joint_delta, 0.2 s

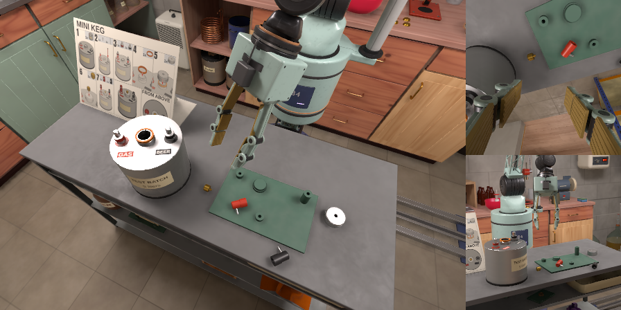R joints 2 21 136 86 -11 -61, 661 -85 228, 38 -20 -90, 49 87 1, 75. Torso joints 153. Camera 960 50 671, -53 -22 -82, -40 92 1

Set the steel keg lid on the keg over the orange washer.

R494506509366558562500
